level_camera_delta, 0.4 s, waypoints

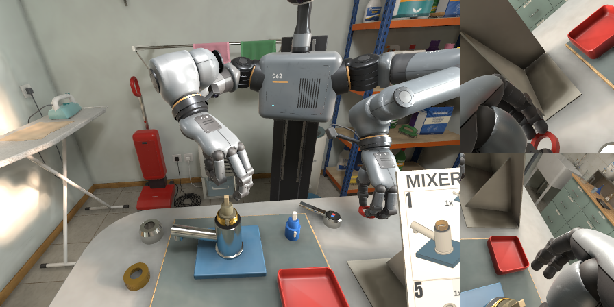R -18 242 347, 4 100 -4, 67 -6 -74, 64, tips 16 6 124, 27 86 125, 6 87 124, -13 40 66. L 312 366 401, 0 100 0, -4 0 100, 19, tips 17 -27 123, 25 -61 123, 6 -65 124, -13 -42 57. Base. Camera 453, -2 46 89, 100 4 0

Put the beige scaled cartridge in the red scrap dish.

R499541500500500500476t500513500i499487500m500487500r500500500 L500500500500500500486t502488496i500505498m500508497r500500500 B500500500
